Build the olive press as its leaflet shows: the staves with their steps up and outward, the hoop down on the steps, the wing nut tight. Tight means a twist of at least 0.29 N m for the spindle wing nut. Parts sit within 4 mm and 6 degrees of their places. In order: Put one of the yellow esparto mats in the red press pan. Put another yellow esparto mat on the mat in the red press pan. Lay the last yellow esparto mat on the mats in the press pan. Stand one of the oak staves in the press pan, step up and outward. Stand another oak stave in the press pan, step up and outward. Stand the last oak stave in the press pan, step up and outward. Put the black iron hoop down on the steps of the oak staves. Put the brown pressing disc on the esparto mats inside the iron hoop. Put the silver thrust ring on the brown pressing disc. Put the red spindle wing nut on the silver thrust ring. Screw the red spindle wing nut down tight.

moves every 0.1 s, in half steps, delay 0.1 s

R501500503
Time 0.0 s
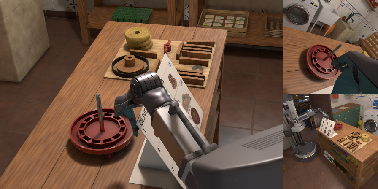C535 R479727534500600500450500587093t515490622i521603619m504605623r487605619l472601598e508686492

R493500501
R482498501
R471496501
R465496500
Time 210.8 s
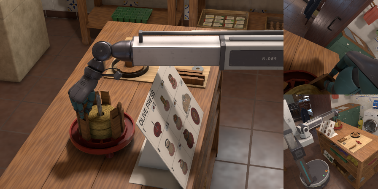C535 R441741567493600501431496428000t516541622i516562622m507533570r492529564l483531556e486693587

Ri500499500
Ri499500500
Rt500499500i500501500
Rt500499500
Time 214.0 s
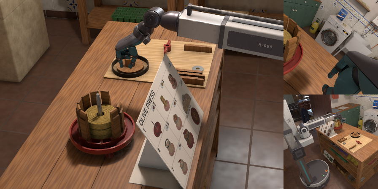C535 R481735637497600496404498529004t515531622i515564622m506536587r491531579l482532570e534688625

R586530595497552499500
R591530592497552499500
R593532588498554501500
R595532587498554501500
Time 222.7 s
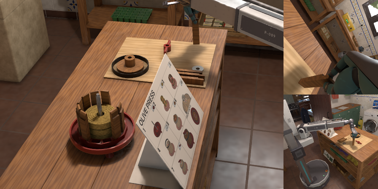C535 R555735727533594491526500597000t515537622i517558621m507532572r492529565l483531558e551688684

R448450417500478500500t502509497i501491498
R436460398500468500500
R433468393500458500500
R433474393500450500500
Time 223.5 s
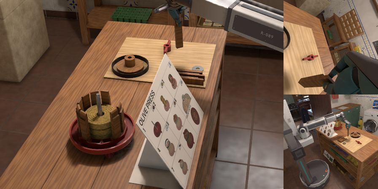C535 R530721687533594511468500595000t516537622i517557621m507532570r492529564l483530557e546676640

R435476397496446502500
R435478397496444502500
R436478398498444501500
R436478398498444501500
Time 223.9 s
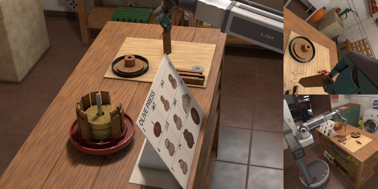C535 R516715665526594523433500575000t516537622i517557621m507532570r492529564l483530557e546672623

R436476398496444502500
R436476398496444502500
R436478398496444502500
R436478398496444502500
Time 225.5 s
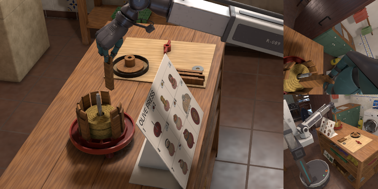C535 R462695579478595524429501429000t516537622i517557621m507532570r492529564l483530557e512654586

R436514407497446499500
R443548417497450499500
R459588445497458499500
R478614473497468499500
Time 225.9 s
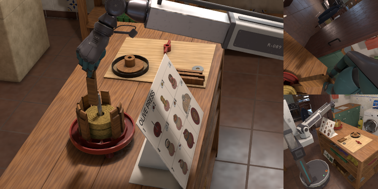C535 R450700559472595514460502408000t516537622i517557621m507532570r492529564l483530557e495661579

R492616493496478502500t501511496i501493498
R498604501498488501500
R500582504
R502560504
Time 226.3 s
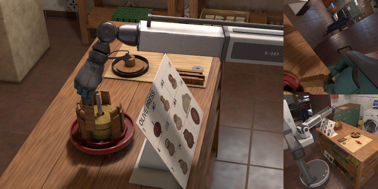C535 R448724557470595509473501404000t516537622i517557621m507532570r492529564l483530557e492680580

R500540504
R500530504
R499516503
hold
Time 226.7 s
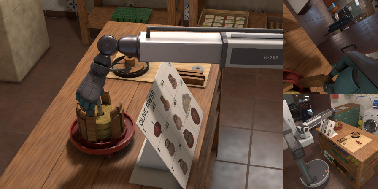C535 R448732557470595509473501404000t515537622i517557621m507532570r492529564l483530557e492686580

hold
hold
hold
hold
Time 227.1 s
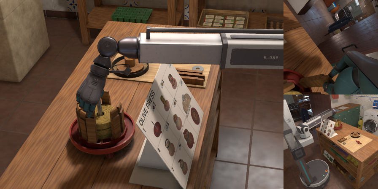C535 R448733557470595509473501404000t515537622i517557621m507532570r492529564l483530557e492686580

R503498505
hold
hold
hold
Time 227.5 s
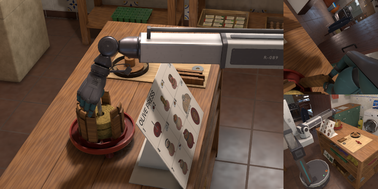C535 R448732557470595509473501404000t515537622i517557621m507532570r492529564l483530557e492686580

R500500504
R502502508
R504504511500502500500
R504504511
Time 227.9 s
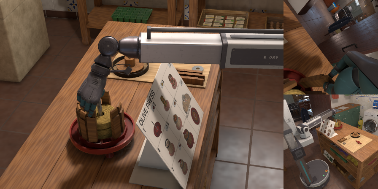C535 R449733558470595510473501404000t515537622i517557621m507532570r492529564l483530557e493686581

R506504511500502500500
R505504509500502500500
R503504510500502500500
R504504511
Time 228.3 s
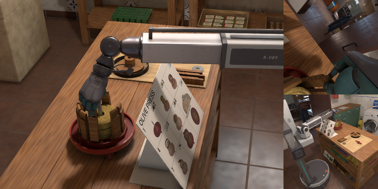C535 R450734560470595510471501404000t515537622i517557621m507532570r492529564l483530557e494687582

R503506510500502500500
R502508508
R501510506
R500510504
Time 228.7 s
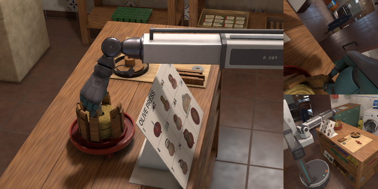C535 R450736561470595510470501405000t515537622i517557621m507532570r492529564l483530557e495689583

R499510503
R499510503
R499510503499500498500
R499510503
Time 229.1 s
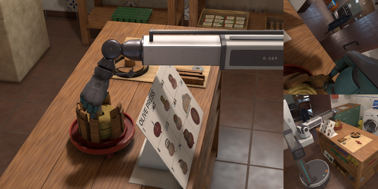C535 R450738561471595510470501405000t515537622i517557621m507532570r492529564l483530557e495691583

R497510504499500498500
R497510504499500498500
R497508504501500497500
R498508501
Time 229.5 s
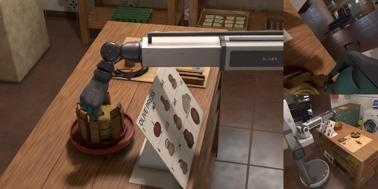C535 R450740562472596510470502405000t515537622i517557621m507532570r492529564l483530557e493692583

R498506501499500498500
hold
hold
Rt501505498i500496499
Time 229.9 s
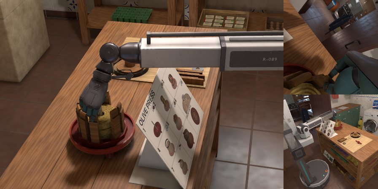C535 R449741561473596510470501405000t515537622i517557621m507532570r492529564l483530557e493693583

Rt501500500i500499500r500501500l501500500
Rt500499500i500501500r500501500l501500500
Rr500499500l499500500
Rt500500499i500501500r500499500l499500500
Rt500499499i500501500l500500501
Rt500495500i499505501m500500501
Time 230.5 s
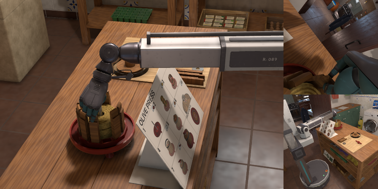C535 R449741561473596510470502405000t515535622i517559622m507532570r493528565l482530557e493693583

Rt500495500i499506501m500501508r499501505l500500506
Rt500497500m500501511r499501506l500500505
Ri500502500m500502510r499500506l500501509
Rm500503508r500502507l500501505
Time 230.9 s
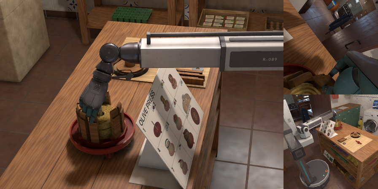C535 R449741561473596510470502405003t515531622i516565623m507533579r492529570l482530562e493693583

Rm500503506r500502505l500501504
Rr500502504l500501502
Rl500501505
hold
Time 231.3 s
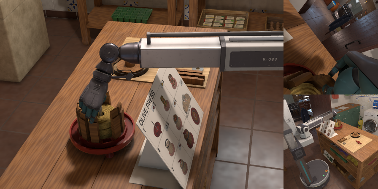C535 R449741561473596510470502405005t515531622i516565622m507536586r492531577l482532568e493693583

Rr500500501l500501503
hold
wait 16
R499484503
R499464503
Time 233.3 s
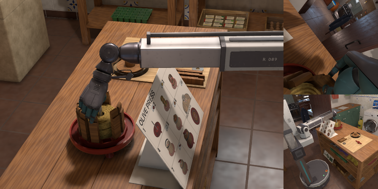C535 R449740561473596510470501405005t515531622i516565622m507536586r492531578l482532570e493692583

R501440502
R503424505500504500500
R511410524500514500500
R520410546500524500500
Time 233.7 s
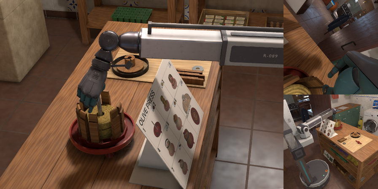C535 R450725563473596511466502406005t515531622i516565622m507536586r492531578l482532570e495679584

R534438570500538500500
R543472588500548500500
R546496593501552502500
R544506590501554502500
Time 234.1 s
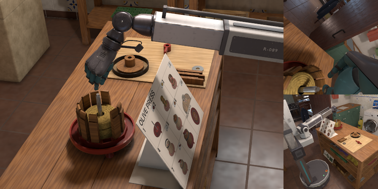C535 R459717580478596519438501421005t515531622i516565622m507536586r492531578l482532570e509672592

R542510586501554502500
R542512586503554501500
R542512586502556499500
R542512586502556499500
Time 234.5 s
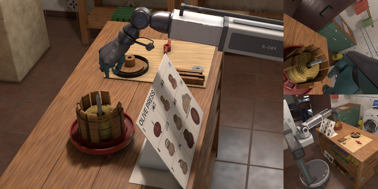C535 R468719598486596526412501452005t515531622i516565622m507536586r492531578l482532570e522674598

R541512587503554501500
R541512587503554501500
R542512586504554498500
R546512584504556498500
